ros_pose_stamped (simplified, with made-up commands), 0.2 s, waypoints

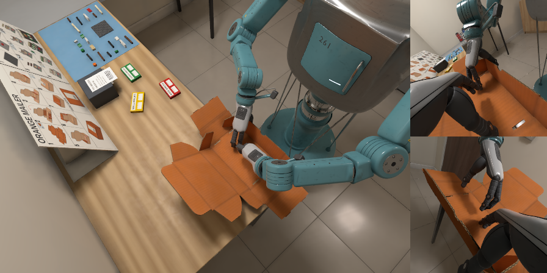R 444 -55 23, -12 9 -99, 93 37 -7, 96, tips 16 -8 123, 21 106 124, 4 106 125. L 504 52 55, -17 -3 -99, -1 100 -3, 88, tips 15 5 124, 21 -98 125, 4 -98 125. Base. Camera 802 225 892, -24 -38 -89, -77 63 -6
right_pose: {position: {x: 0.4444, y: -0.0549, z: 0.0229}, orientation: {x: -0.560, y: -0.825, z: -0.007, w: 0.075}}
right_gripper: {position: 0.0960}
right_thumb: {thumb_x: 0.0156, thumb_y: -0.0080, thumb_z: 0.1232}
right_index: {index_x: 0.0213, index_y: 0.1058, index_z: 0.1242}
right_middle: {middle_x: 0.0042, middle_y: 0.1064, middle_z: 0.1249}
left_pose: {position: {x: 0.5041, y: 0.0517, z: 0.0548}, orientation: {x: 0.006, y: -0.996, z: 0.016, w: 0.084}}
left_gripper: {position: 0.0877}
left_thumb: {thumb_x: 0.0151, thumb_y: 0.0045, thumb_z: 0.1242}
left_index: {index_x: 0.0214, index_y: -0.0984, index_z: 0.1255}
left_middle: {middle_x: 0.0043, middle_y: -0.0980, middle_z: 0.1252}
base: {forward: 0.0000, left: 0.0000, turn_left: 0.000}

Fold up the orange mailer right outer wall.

right_pose: {position: {x: 0.4384, y: -0.0579, z: 0.0074}, orientation: {x: -0.563, y: -0.821, z: 0.019, w: 0.095}}
right_gripper: {position: 0.0846}
right_thumb: {thumb_x: 0.0154, thumb_y: -0.0065, thumb_z: 0.1238}
right_index: {index_x: 0.0205, index_y: 0.1051, index_z: 0.1241}
right_middle: {middle_x: 0.0023, middle_y: 0.0927, middle_z: 0.1278}
left_pose: {position: {x: 0.5033, y: 0.0567, z: 0.0754}, orientation: {x: 0.066, y: -0.996, z: 0.008, w: 0.053}}
left_gripper: {position: 0.0888}
left_thumb: {thumb_x: 0.0154, thumb_y: 0.0049, thumb_z: 0.1242}
left_index: {index_x: 0.0213, index_y: -0.0981, index_z: 0.1255}
left_middle: {middle_x: 0.0044, middle_y: -0.0989, middle_z: 0.1251}
base: {forward: -0.0001, left: 0.0000, turn_left: 0.000}
